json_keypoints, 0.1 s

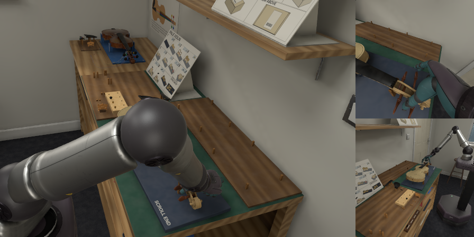R 543 117 73, -8 46 -88, 99 10 -3, 96, tips 15 -12 123, 24 106 124, 7 106 125, -10 40 66, -22 40 59. Base. Camera 158 -529 775, 35 78 -52, 93 -36 8
{"arm": {"points": [552.7, 61.8, 179.1, 485.7, 111.2, 74.9, 601.0, 123.2, 71.1], "thumb": [15.2, -12.3, 123.0], "index": [23.7, 105.6, 124.3], "middle": [6.6, 106.2, 125.2], "ring": [-9.9, 39.7, 65.8], "little": [-21.7, 39.5, 59.3]}, "base": [0.0, 0.0, 0.000]}

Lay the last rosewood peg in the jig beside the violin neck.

{"arm": {"points": [553.3, 61.9, 178.0, 484.4, 111.2, 75.4, 598.0, 124.0, 69.2], "thumb": [15.2, -5.7, 124.5], "index": [23.7, 102.5, 125.4], "middle": [6.6, 102.5, 125.2], "ring": [-10.0, 39.9, 65.3], "little": [-21.1, 39.5, 58.4]}, "base": [0.0, 0.1, 0.000]}
